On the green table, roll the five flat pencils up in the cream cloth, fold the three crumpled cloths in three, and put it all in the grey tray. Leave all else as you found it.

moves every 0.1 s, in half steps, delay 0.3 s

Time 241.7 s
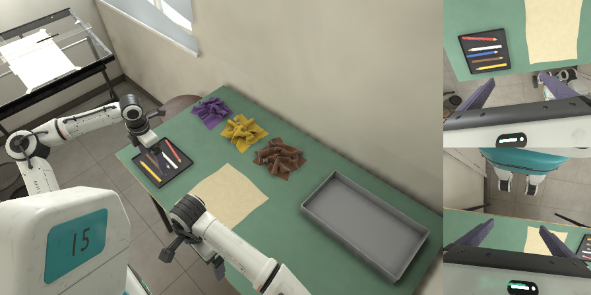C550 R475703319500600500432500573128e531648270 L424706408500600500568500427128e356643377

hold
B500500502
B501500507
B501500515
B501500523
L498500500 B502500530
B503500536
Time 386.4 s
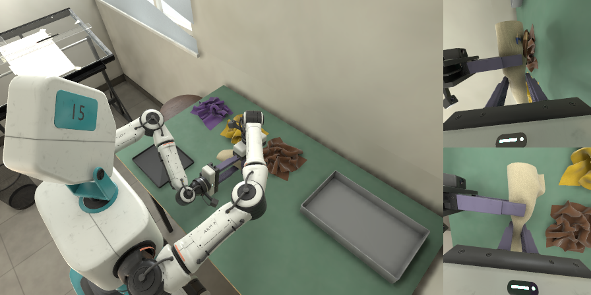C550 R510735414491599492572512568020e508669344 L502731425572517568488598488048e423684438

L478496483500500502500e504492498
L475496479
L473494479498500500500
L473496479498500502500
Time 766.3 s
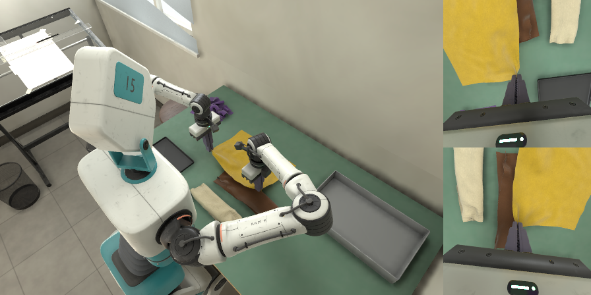C550 R520742398502600501573498569003e545659328 L471742451502600501427502431002e402667482

hold
hold
hold
R502498504 L502498504
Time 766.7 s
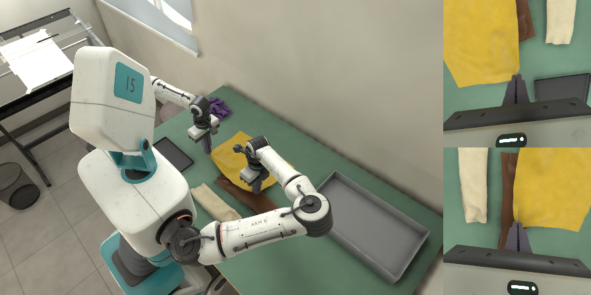C550 R518744396500600500573500569003e545660328 L469744449500600500427500431002e402668482

R505496507 L505496507
R507494511 L507494511
R510492515 L508492515
R512492517 L510492517
R514492518 L510492517
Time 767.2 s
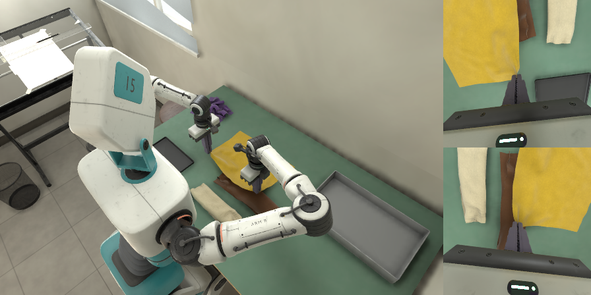C550 R519743398500600500573500569003e545660328 L469743450500600500427500431002e402668482

R514492518 L512494517
R514494518 L512494517
R514496518 L512494519
R514496518 L513496521e504492498
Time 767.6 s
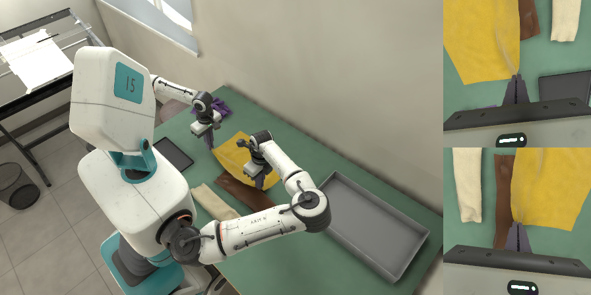C550 R521742401500600500573500569003e544659331 L471742453500600500427500431002e402667482

R514498518e496496515 L515498520
R516498518 L516498518
R518500520 L516502518
R518506518 L518506518
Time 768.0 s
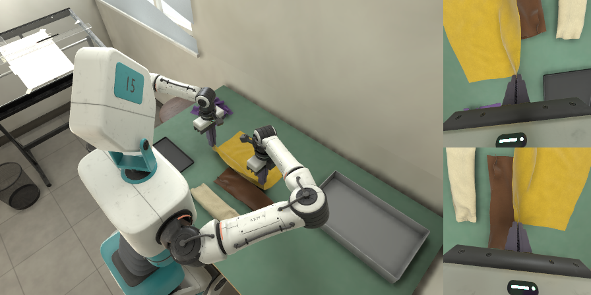C550 R525740405500600500573500569003e544660333 L474740457499600500427499431002e403667481

R520512518 L518510518
R520514518 L518514516
R516516516 L516518516
R514518514 L516518514
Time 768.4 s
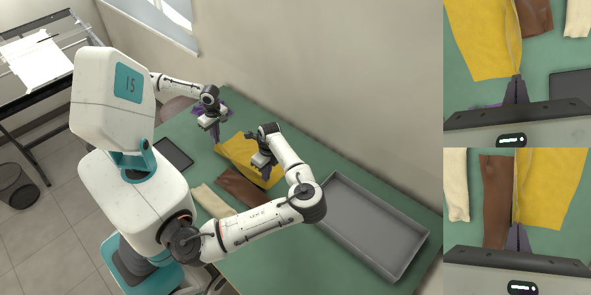C550 R528741409500600500573500569003e543660337 L478741461499600500427499431002e406667481

R514518512 L514518512
R511520511 L511518511
R509520509 L509520509
R509520509 L509522509
